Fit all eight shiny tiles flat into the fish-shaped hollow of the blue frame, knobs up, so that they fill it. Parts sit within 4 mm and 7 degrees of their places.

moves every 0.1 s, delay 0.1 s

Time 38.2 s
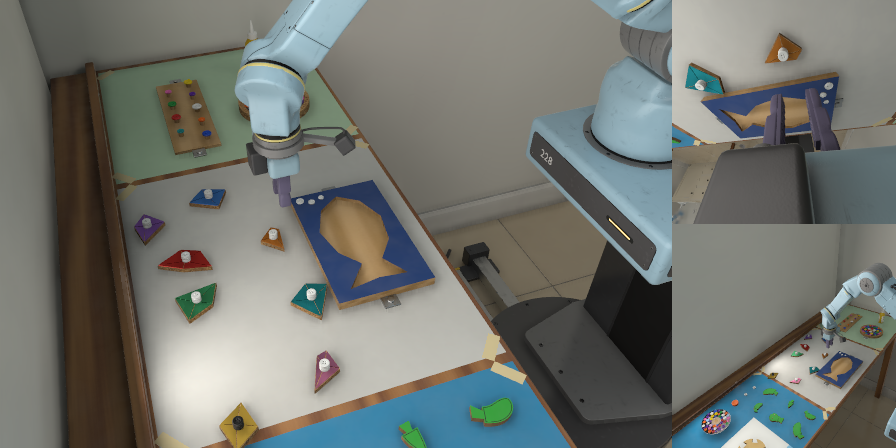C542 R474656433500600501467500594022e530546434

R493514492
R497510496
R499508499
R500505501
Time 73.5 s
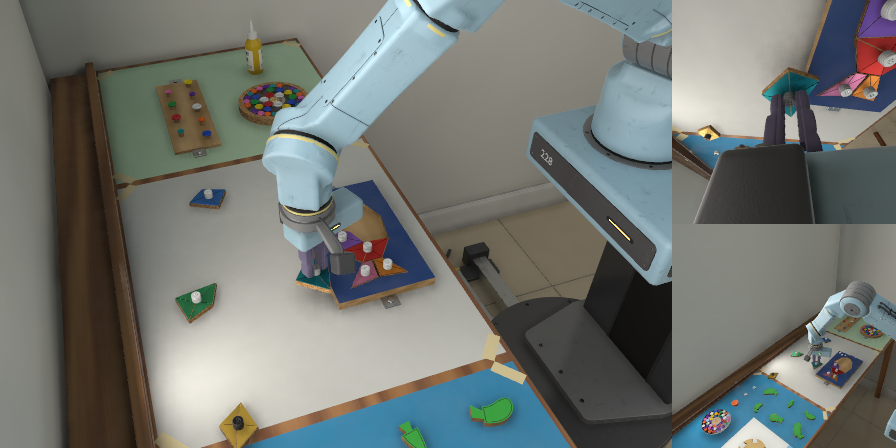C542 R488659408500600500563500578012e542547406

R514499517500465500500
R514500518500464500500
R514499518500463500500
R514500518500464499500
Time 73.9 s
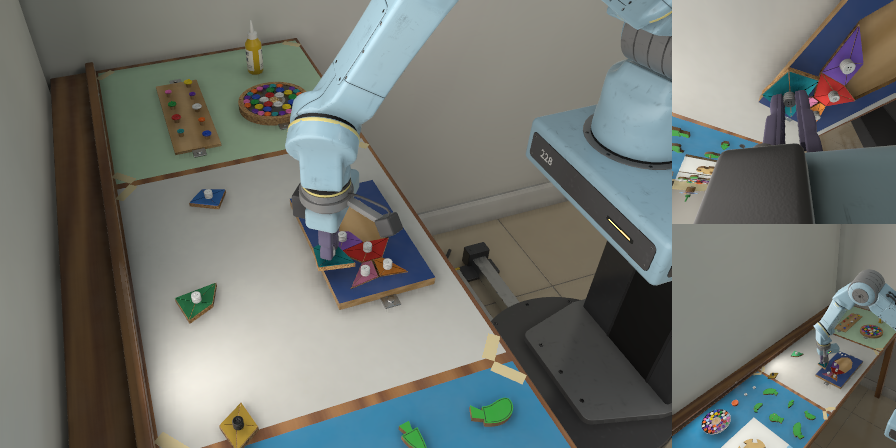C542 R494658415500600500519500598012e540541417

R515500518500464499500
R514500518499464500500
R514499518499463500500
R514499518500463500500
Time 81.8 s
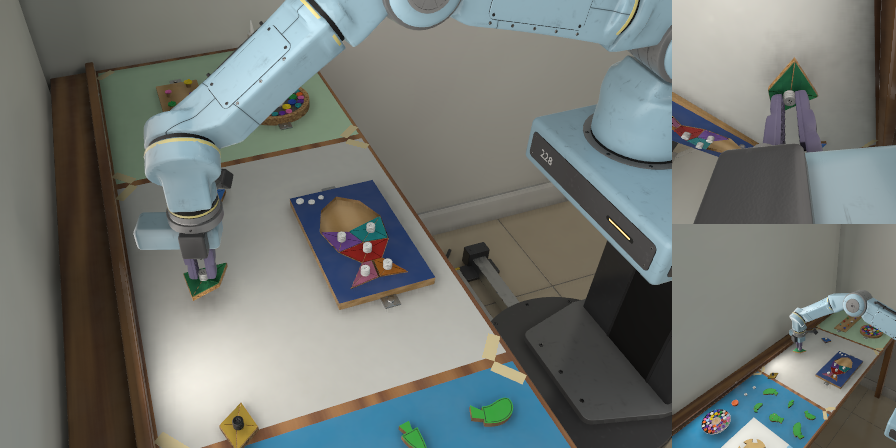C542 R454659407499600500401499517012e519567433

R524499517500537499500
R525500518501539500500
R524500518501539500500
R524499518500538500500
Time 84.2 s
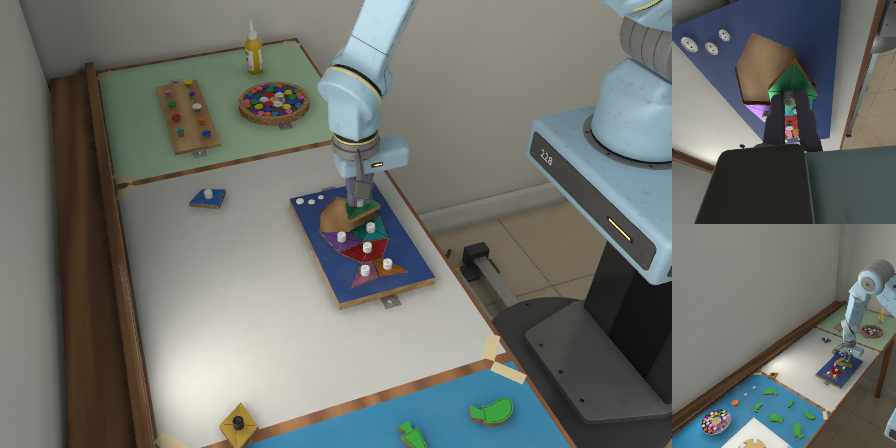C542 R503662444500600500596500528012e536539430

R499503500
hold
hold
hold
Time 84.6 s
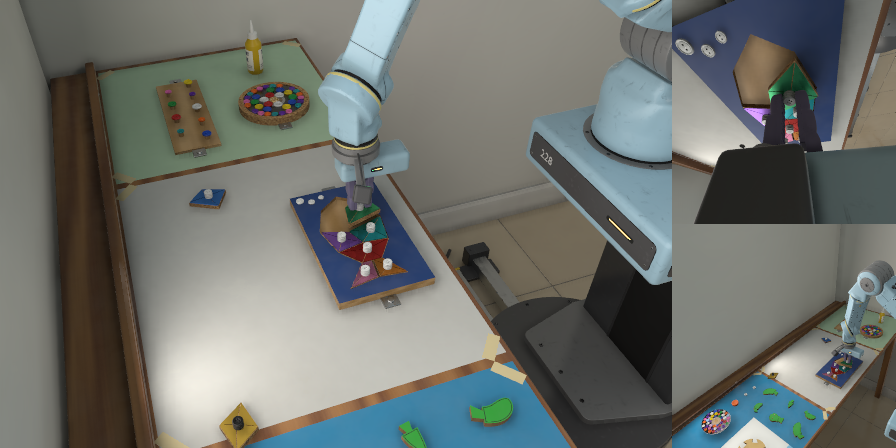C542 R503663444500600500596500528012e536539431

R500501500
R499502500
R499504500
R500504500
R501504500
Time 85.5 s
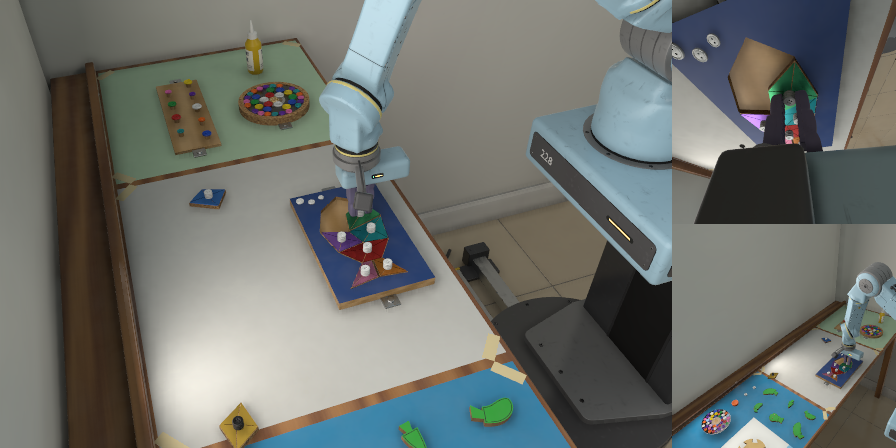C542 R503667443500600500596500528012e534541431

hold
hold
R500501500500500500510
hold
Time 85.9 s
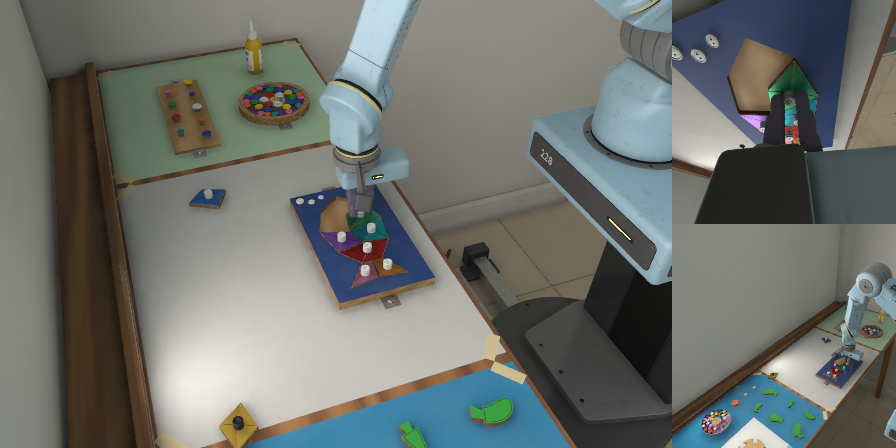C542 R503667443500600500596500528021e534541431

hold
hold
R500496500
R499488500
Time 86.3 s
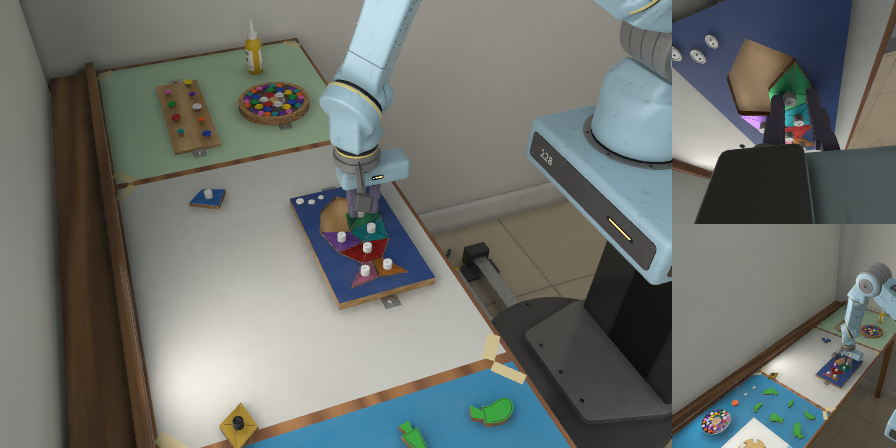C542 R503666443500600500596500528022e534541431

R495484501500497500500
R489486502500492500500
R479490505500485500500
R469493507500478500500
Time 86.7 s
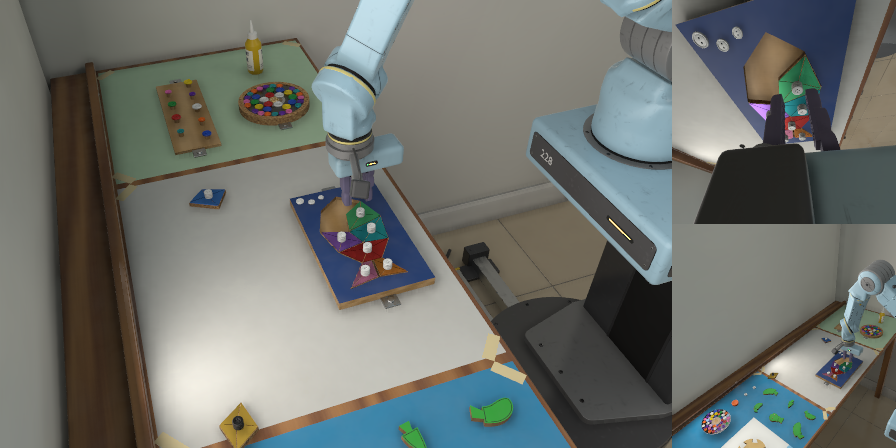C542 R498660444500600500592500540022e536539431

R458496509500471500500
R450498510500466500500
R445500512499463501500
R444501513499462501500
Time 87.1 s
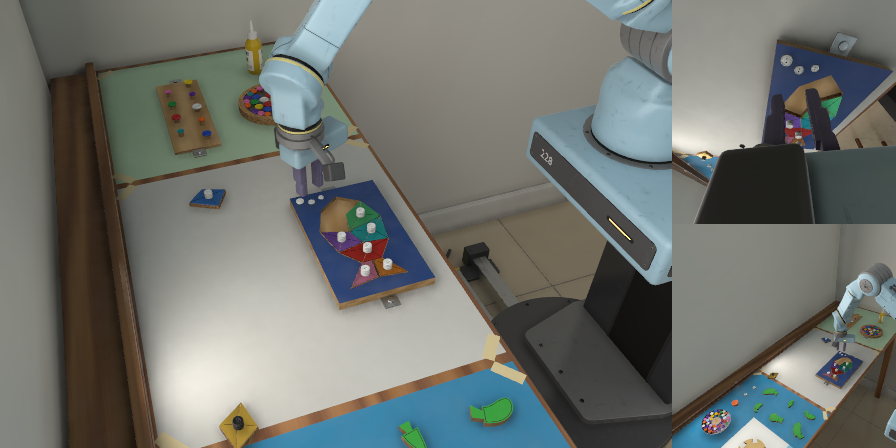C542 R474659450500600500555500583022e528546439

R444501513500461501500
R445500511500462501500
R450501511499466500500
R457503510499471500500
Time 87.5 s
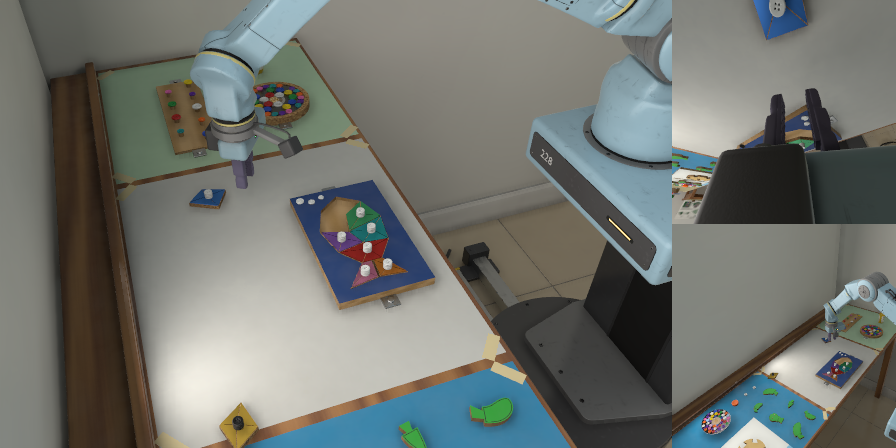C542 R451659455501600500504500600022e519561449

R467506507500478501500
R479508504500485501500
R489509501499492501500
R496507501
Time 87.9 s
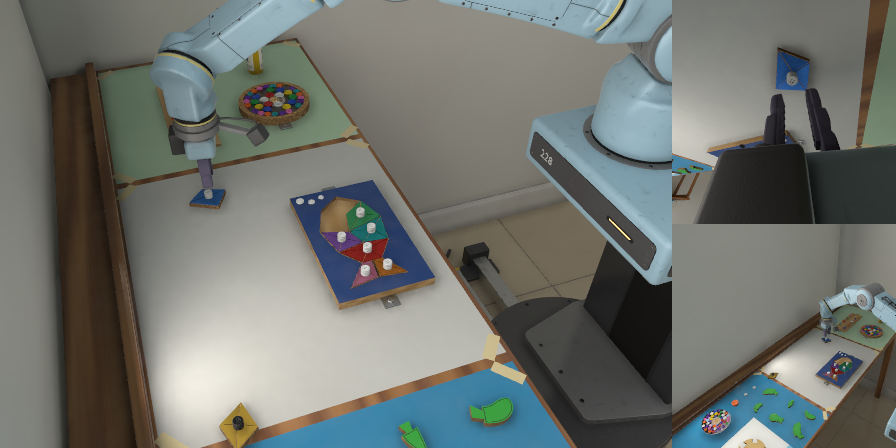C542 R443662457500600500484500599022e515572454

R499504500
R500502499
hold
hold
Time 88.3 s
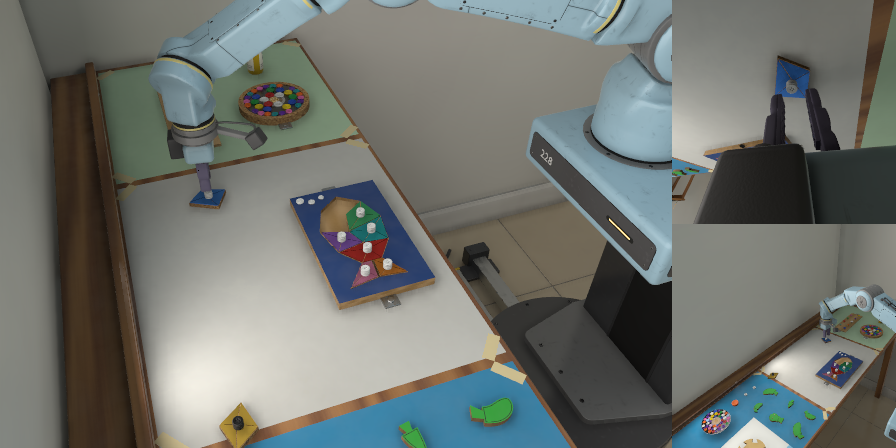C542 R443663457500600500484500599022e514573454

hold
R500505500
R500511501
R500513501
R500510500
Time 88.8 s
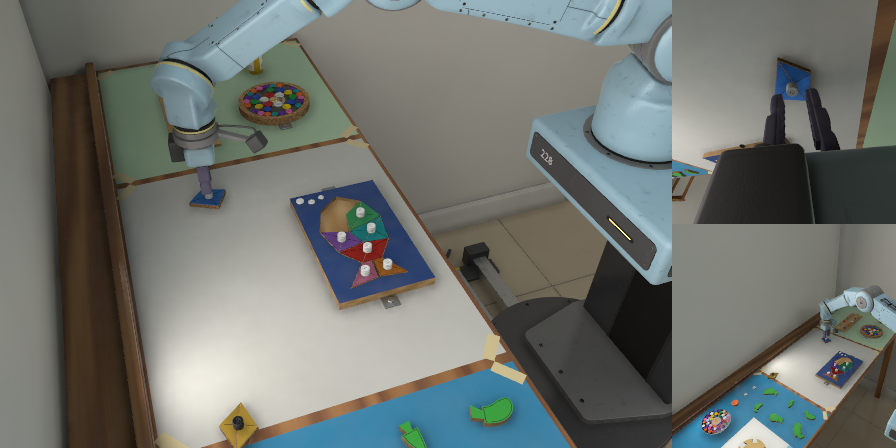C542 R443666457500600500484500599022e514575454

R500506500
hold
R500500500
hold
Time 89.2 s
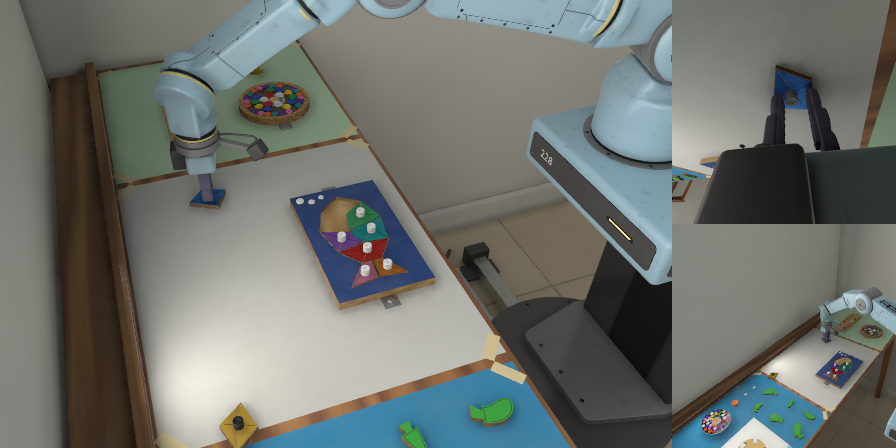C542 R443668457500600500484500599022e513576454

R500500500500500500488
hold
hold
hold
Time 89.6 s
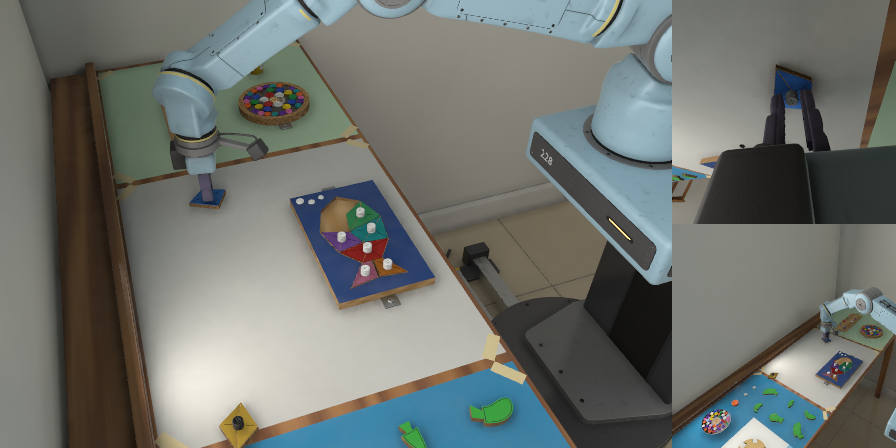C542 R443668457500600500484500599012e513576454

R500499500
R500493500500500500497
R501487499
R506483498500504500500
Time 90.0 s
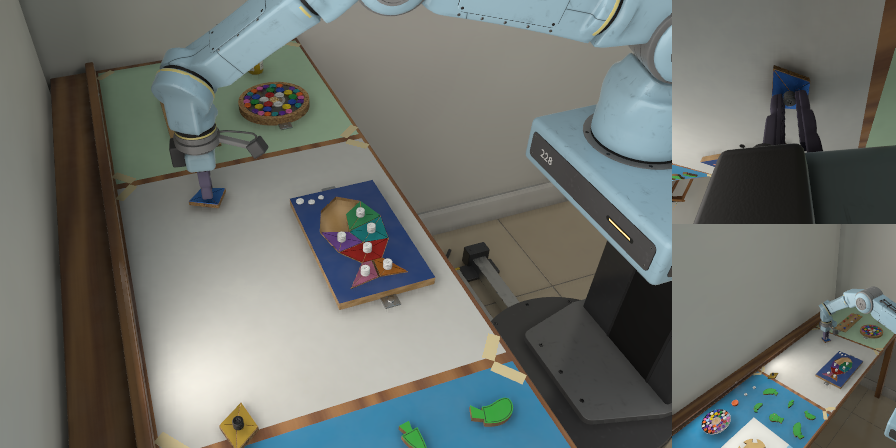C542 R443665457500600500484500599012e514574454

R511481496500510499500
R520484493501517499500
R528489490501523500500e513468481
R536494487500529500500e516467477
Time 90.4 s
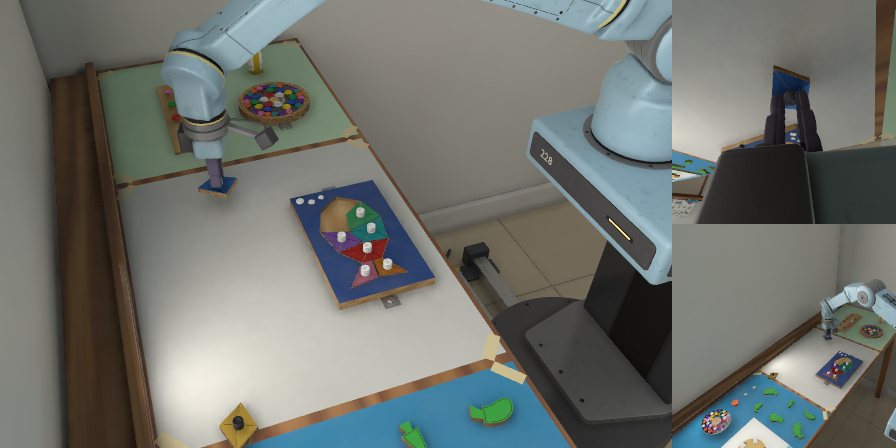C542 R454659453500600500514500599012e518562449

R541497487500533500500
R542499486500534499500
R543500485500536499500
R542500485501536499500
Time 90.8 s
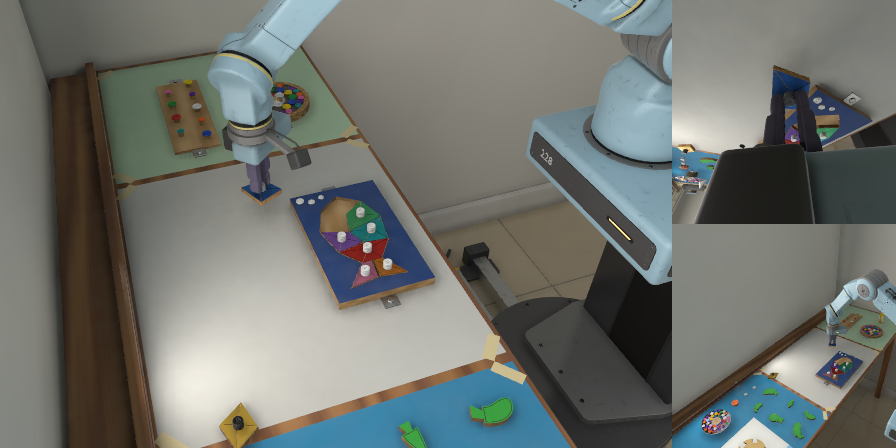C542 R472658447500600500563500578012e526549439

R542500486501534499500
R538500487500531500500
R532500489500527500500
R525501492500521499500
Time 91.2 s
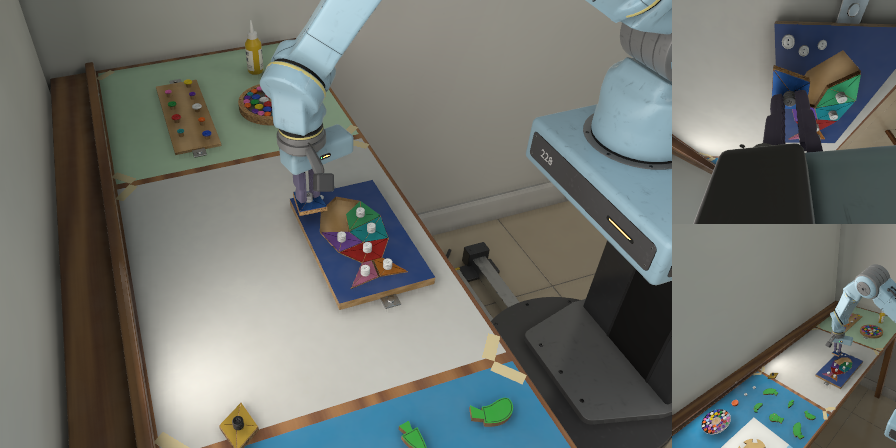C542 R487658442499600500589500546012e534542429

R519503494500515499500
R512506497500509500500
R506508497500505500500
R502509499
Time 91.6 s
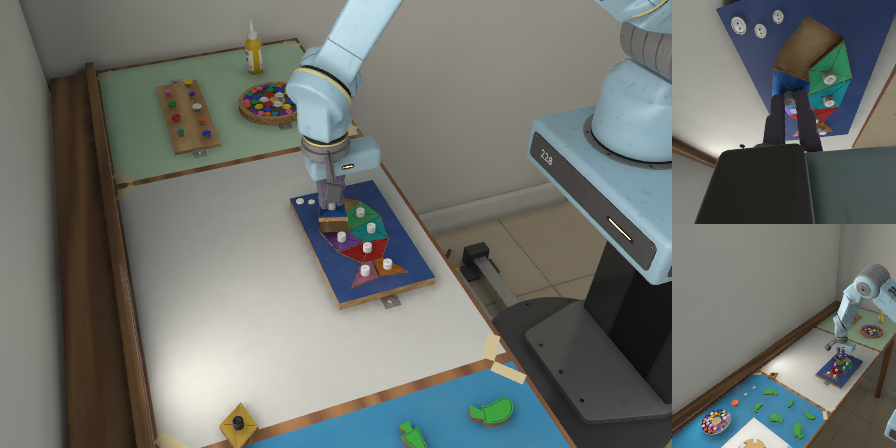C542 R492661440500600500595500531012e535542426

R501508500
R500505500
R500504500
hold
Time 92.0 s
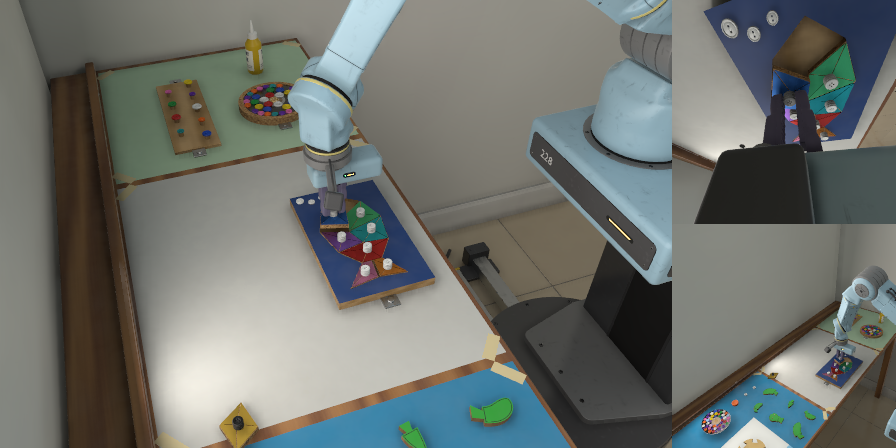C542 R493663440500600500595500530012e534544426

hold
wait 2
R499501499
R499502500
R500504500
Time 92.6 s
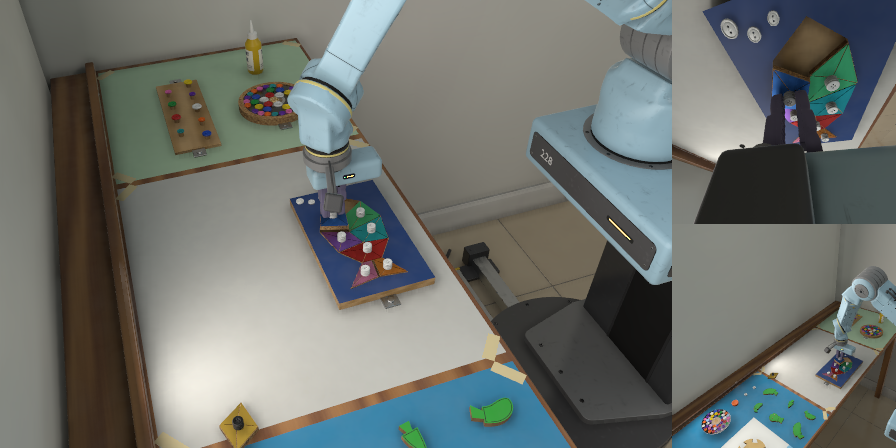C542 R492664440500600500595500530012e533544426

R500504500
R500505499
R500505499
R500504499
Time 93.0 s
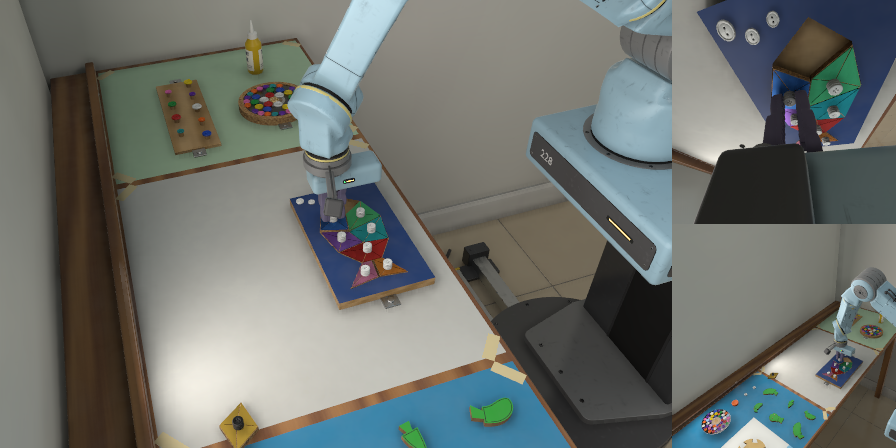C542 R492666440500600500595500530012e532546426

R500503500
hold
hold
R500500500
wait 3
R500500500500500500510
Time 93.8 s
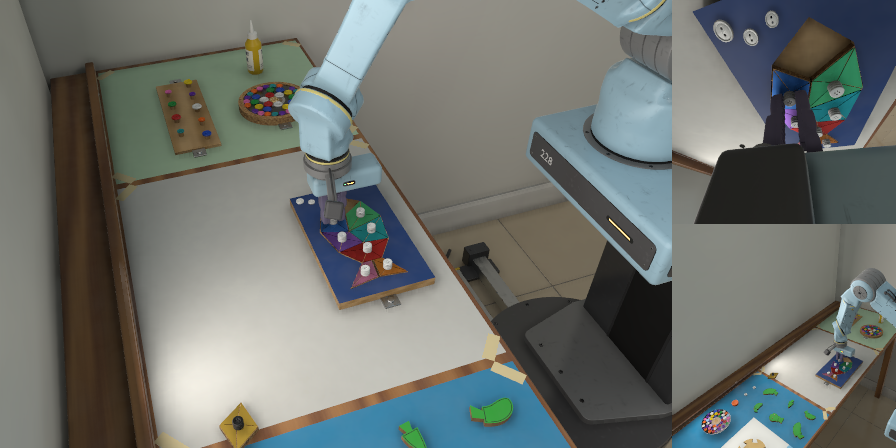C542 R492666440500600500595500530012e532546426

hold
hold
hold
R499497500
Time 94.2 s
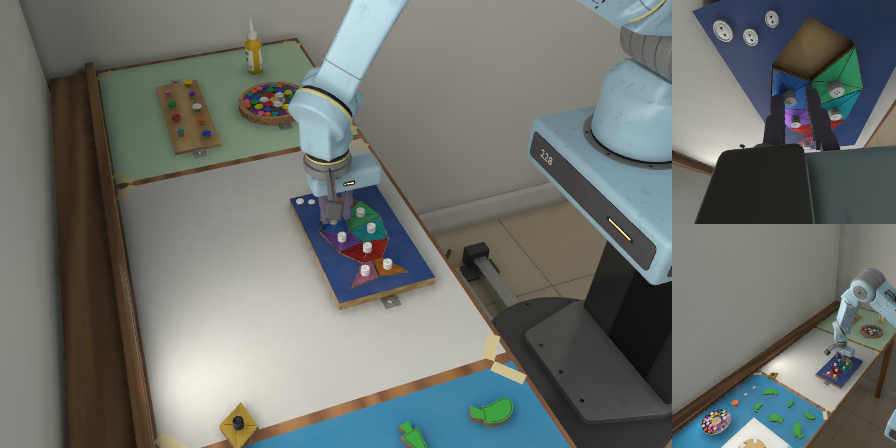C542 R492667440500600500595500530022e532546426

R499491500
R498486497500499500500
R498486491500497500500
R496489483501494500500
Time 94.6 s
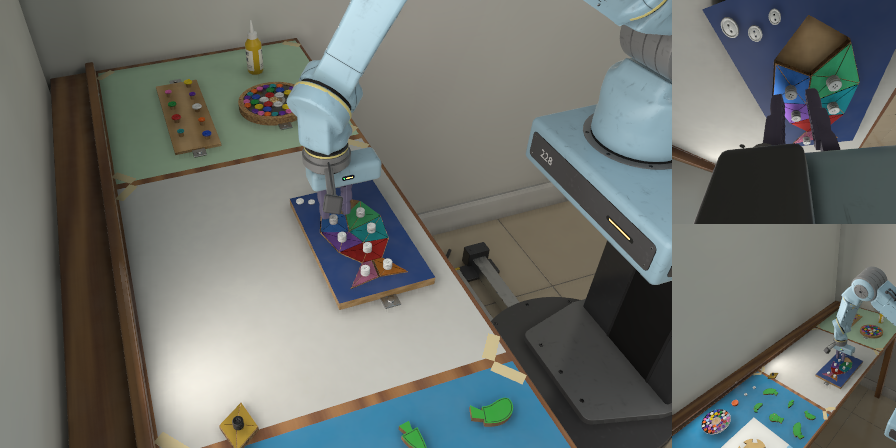C542 R492662439500600500595500532022e535543425

R492492473501491500500
R489495463500487500500
R487498455500484500500
R486500450501483500500
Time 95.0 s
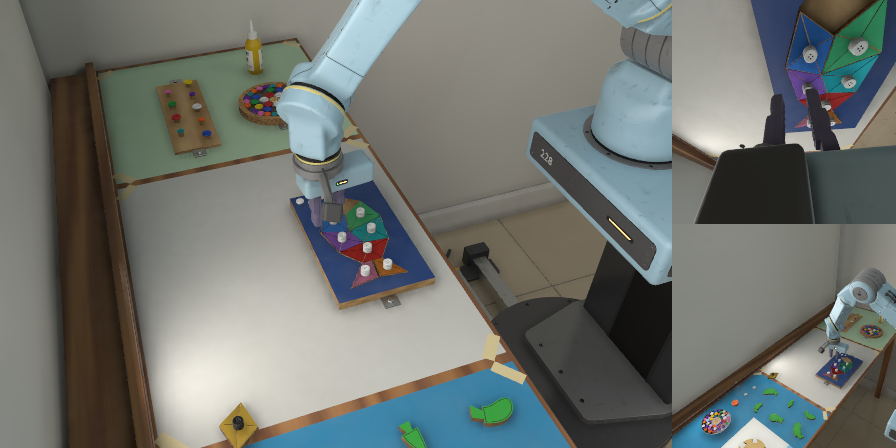C542 R488659426500600501589500547022e538545416

R485500448501482501500
R485500448500482501500
R485500449500482501500
R485501450501483501500
